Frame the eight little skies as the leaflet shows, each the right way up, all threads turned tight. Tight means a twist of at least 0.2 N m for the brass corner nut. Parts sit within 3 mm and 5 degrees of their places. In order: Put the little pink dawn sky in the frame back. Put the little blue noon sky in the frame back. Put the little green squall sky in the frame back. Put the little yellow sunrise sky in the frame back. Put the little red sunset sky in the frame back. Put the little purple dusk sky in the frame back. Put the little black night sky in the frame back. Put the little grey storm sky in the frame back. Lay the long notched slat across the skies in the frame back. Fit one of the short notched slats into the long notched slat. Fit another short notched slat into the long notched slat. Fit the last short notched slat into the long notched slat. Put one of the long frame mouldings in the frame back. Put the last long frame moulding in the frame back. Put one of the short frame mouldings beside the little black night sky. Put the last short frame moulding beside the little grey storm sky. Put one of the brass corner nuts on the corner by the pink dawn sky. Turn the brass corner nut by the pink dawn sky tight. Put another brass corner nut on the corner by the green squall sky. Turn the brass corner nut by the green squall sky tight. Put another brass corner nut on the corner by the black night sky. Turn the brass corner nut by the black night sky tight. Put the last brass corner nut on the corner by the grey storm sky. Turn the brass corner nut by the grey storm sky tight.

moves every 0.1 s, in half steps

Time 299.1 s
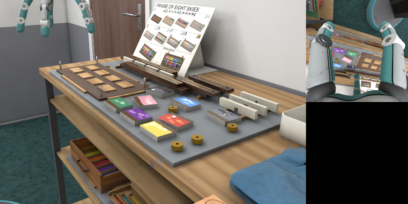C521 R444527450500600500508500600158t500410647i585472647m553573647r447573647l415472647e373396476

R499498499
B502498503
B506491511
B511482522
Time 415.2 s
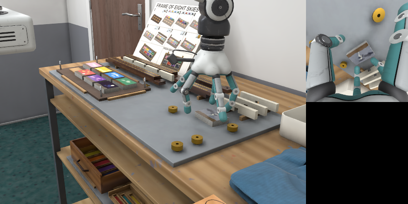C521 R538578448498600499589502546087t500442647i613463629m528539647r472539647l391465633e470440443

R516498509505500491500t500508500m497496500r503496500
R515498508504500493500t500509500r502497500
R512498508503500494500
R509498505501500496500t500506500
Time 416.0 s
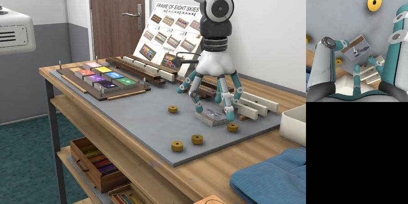C521 R542579450504600502589495546070t500456647i611464631m525534646r475534646l388464630e471441443

R499504499i501500499
hold
hold
hold
R497500500
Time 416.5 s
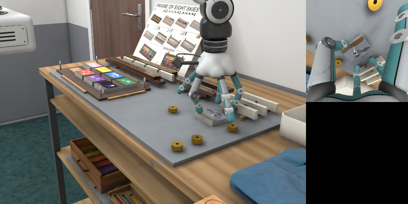C521 R542579450505600502589495546072t500456647i613464629m526536646r474536646l387463629e471441443

R497504500
R497508500
R497510500
R497510500
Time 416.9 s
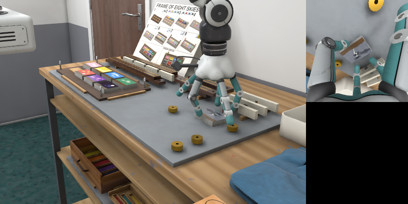C521 R542581450504600502589495546072t500456647i613464629m526536646r474536646l387463629e472442443

R499510499
R499510499
R499510499
R499510501
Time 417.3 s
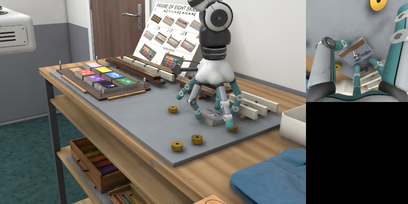C521 R542584450505600502589495546072t500456647i613464629m526536646r474536646l387463629e473444443

R499506501
R497502500
hold
Rt500503500m498498500r502498500
R499498499t500505500m497497500r503497500
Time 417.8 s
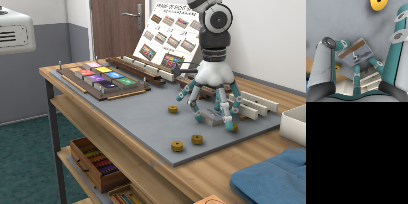C521 R542585450505600502589495546070t500457647i613464629m526535646r475535646l387463629e473444444

Rt500505500m497497500r503497500
Rt500505500m498496500r502496500
Rt500505500m498496500r502496500
Rt500505500m498496500r502496500
Rt500501500m500499500r500499500
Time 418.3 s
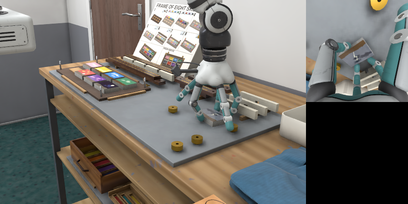C521 R542585450505600502588495546061t500462647i613464629m523532647r477532647l387463629e473444444

Rt500503498i497501503m499498499r501498499l502501502
Ri494502505l504501503
Rt500505498m498497499r502497499l505502504
Rt500505499i495502504l505502504
Ri495502504l506502505
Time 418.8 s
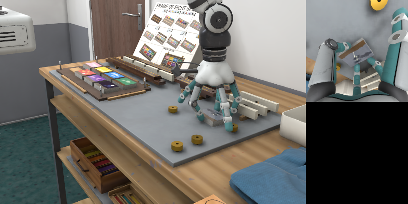C521 R542585450505600502589495546061t500463646i607465634m523531646r477532646l392465633e473444444

hold
R496494502500498500500t500507498i495501504m497495499r503494499l506502504
R490486508t500509497i494502504m496494498r504493498l506502504
R474466522500496500500i493502504l506502504
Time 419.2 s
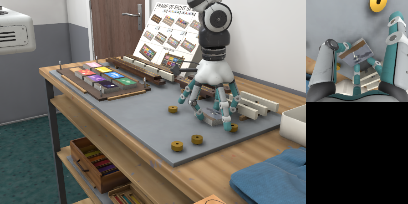C521 R541584451504600502588495547060t500463646i602467638m522531646r478531646l399467638e473443444

R454440545500494500500i494502504l507502504
R431428567500494500500i493502504l507502504
R414434582500494500500i493502504l507502504
R406454588i495501502m497494499l506502503
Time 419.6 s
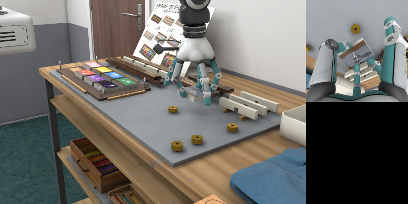C521 R528571464505600502586495551059t500463646i594470643m522531646r478531646l406469643e461430450

R408476589i496501502
R408492589
R408498589501502501500
R408498589
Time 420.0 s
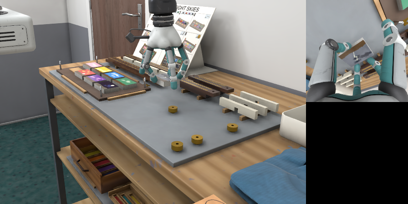C521 R508568484505600502586495551059t500463646i590471645m522531647r478531646l410471644e450423459

R408498589501504501500
R405500589
R408498589
R408498589501502501500
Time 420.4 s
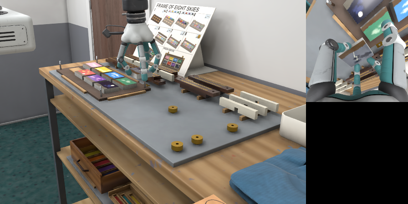C521 R488568504505600502587495549059t500463646i590471645m522531647r478531646l410471644e440420469

R406498588t500508498m498493498r503493498l501500501
R408498589
R409498588
R409498588501502501500
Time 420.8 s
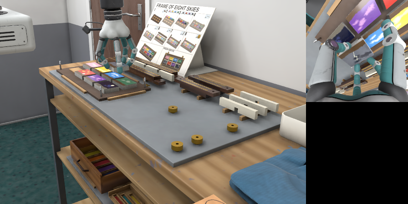C521 R468568524505600502587495548059t500463647i590471645m522530646r478531646l411471645e431420478

R408498589
R408500589
R409500590
R409498590501498501500
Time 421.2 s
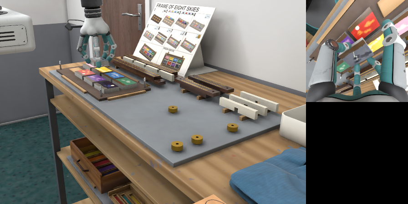C521 R448568544505600502588495547059t500463647i590471645m522530646r478531646l411471645e421422488

R408498589501494501500
R412502585503492500500
R418512577501490501500
R436526561501490501500
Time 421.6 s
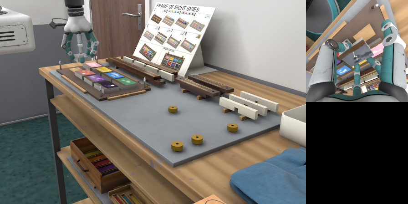C521 R429569563505600502585495552059t500463647i590471645m522530646r478531646l411471645e412428497

R459542539501492501500
R480542519
R493528505
R499514499
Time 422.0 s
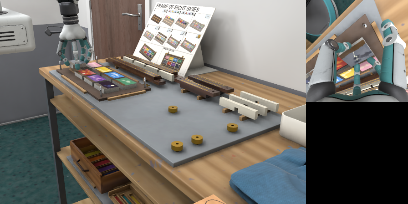C521 R423578569504600503583495555059t500463647i590471645m522530646r478531646l411471645e410435504

hold
hold
Rt500509497r501493498
hold
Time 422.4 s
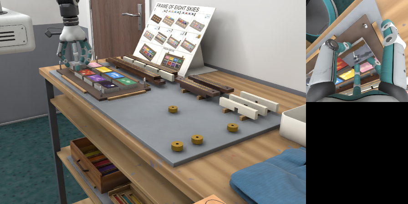C521 R423578569504600503583495555059t500463647i590471645m522530646r478530646l411471645e410435505

hold
hold
R501498496
hold
R501496496
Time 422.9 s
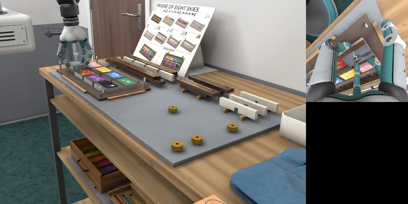C521 R423578568504600503583495555059t500463647i590471645m522530646r478530646l411471645e410435505

hold
hold
R500500497
R500502497t500507498m499495499r501495499
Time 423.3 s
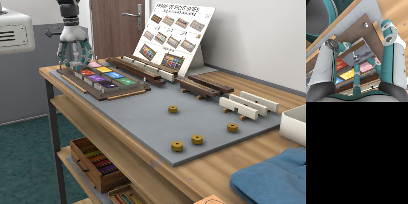C521 R424578568504600503583495555059t500463647i590471645m522530646r478530646l411471645e411435504

R499506499t500506498i501500499m499496499r501496499l498500499
R499508499i503499498l496499498
R500508497t500505498i505499497m500496499l494498497
R500506497i506498497r500497499l494498497
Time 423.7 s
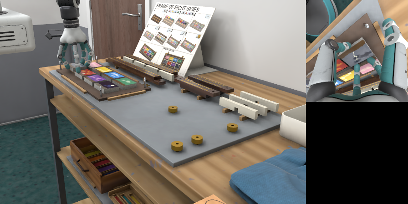C521 R424581568504600503583495555060t500462647i593470643m522530646r477530646l407470643e411436505

R500504497t500505499i506498497m500497499l495498497
R499504499i505498497l496499497
R499506499t500504499i502499499m500498499r500498499
Rt500501499i499500501m500499500r500499500l501500500
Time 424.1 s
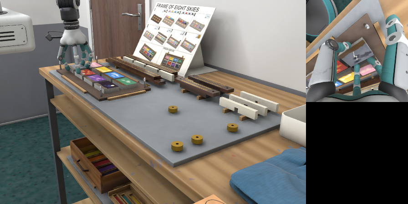C521 R423582569504600503583495555060t500462647i598468640m523531646r477531646l402468640e411437506

R497500494t500500499i497501502m500500501r500500501l501500501
Rt500499499m500501500r500501500
R498498496t500499500m501501500r499501500
R500494497t500499500l502500501
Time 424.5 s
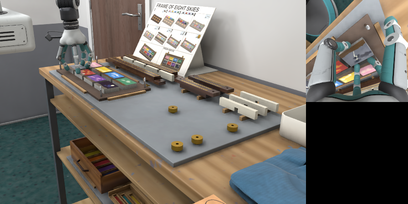C521 R423582568504600502583495555063t500460646i595469642m523532647r477532647l403469641e411437506

R500490497t500499500m501501500r498501500l503500502
R500488497t500499500r499501500
R500486497i505499497m501501500l497499498
Ri511497493l489497493
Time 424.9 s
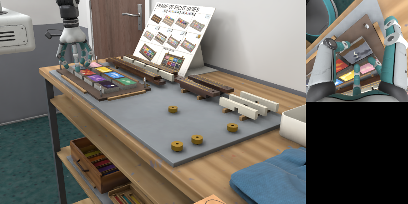C521 R423579568504600503583495555065t500459646i597469641m524533647r476533647l403468641e410436505

Ri513496491l488496491
Ri512496491l489496491
Ri508497493
R500496497i505498495l492498493
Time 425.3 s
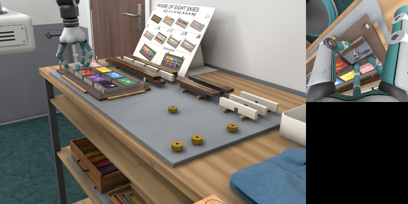C521 R423580568504600503583495555066t500459646i610464632m524533647r476533647l394465636e410436505

R500488497i503499497
R501478499t500501500m499498500r501499500l493498494
R507462507501500499500t500505500m497496500r503496500
R519450518501500496500
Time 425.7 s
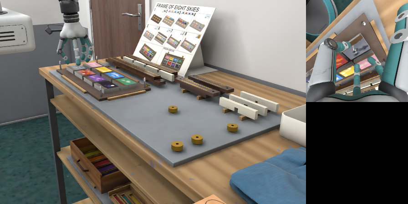C521 R424574570505600504583494555061t500462646i612463629m523531647r477531647l387463629e410433503

R541460538502502491500t500505500m497496500r503496500
R565478557504502490500t500502500m499499500r501499500
R581494571506502487500t500503499i498501502m498497499r502498499l502500501
R589498581508500485500t500501500i501500500m499499500r501499500l501500500
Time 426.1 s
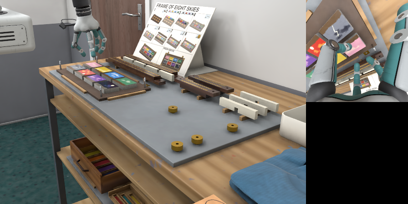C521 R439570583513599507583486553053t500466646i612464630m521528646r479528646l388464630e414437505

R591498584506498484500
R591498584508496483500t500502500i497501503m498498500r501498500l502501502
R590498582509498484500t500500501i499500500m499499500r501500500l499500499
R587498580509498484500t500501500r501499500l499500500
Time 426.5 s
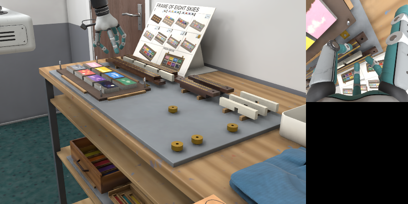C521 R460570602523597511580474554051t500467647i610464632m519527646r480527646l389464630e420449512

R578498572508498485500i503499497
R565502559506500487500l499500499
R541506538505500491500
R521512516504500496500
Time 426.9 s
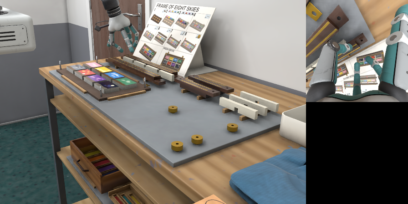C521 R472571613530594515578467553050t500467646i611464631m519527646r481527646l390464632e425463517

R507506504
Rl498499498
Rl498499498
hold
R500500497l496499496
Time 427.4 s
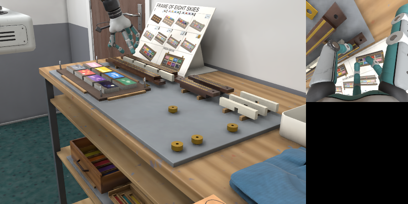C521 R473572613531594515578466553050t500467646i611464631m519527646r481527646l392465633e425465518

R500504497
R498506496
R497508497l498499498
R497508497
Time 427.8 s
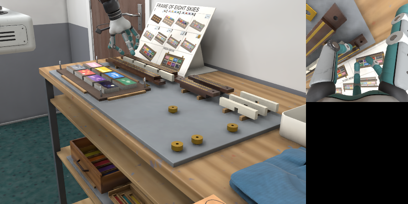C521 R472574613531594515578466553050t500467646i611464631m519527646r481527646l391465633e425466518

R499508499
R500508497l496499496
R500510497
R500510497
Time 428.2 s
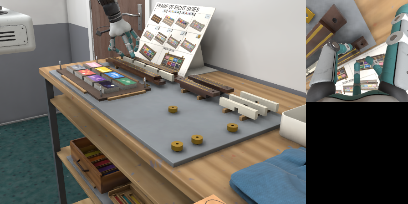C521 R472577614531594515578466553050t500467646i611464631m519527646r481527646l391465633e425467519

R500508497
R501504499
R506500500
R507498501
